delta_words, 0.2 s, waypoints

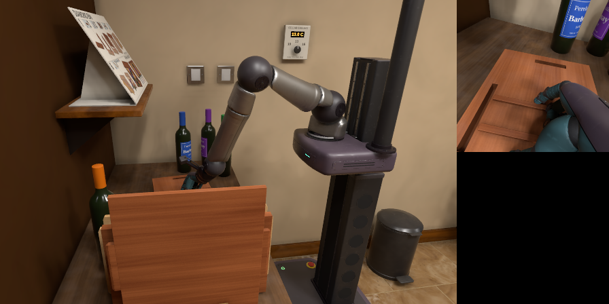R -167 592 1027, -46 88 -8, -16 0 99, 52, tips 23 6 126, 16 100 125, 6 44 69, -10 40 61, -21 40 55. Base. Camera 631, 1 37 93, 100 -2 0

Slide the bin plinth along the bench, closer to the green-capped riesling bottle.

R right 1 up 61 near 3 ccw 1 tipright 1 open 12t492488498i499499501m500500505r500501504l500499505 B500500500
